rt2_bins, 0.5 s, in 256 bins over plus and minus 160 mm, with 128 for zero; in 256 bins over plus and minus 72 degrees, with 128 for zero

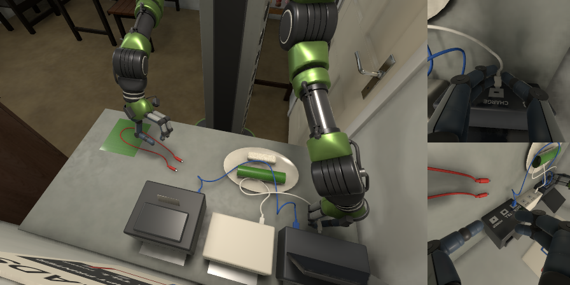R 441 -34 109, 36 67 -65, -24 74 63, 46, tips 0 -32 130, 12 31 131, -12 31 131. L 469 483 47, 9 -1 -100, -14 99 -2, 6, tips 0 12 146, 12 -10 147, -12 -13 147. Base. Camera 701 259 635, -51 -21 -83, -39 92 0

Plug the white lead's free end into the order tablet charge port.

0 128 123 116 97 127 172 162 128 128 128 128 128 128 128 128 128 128 128 128 128 128 128 255 128 128 128 128 128 128 128 128 128 128 128 128
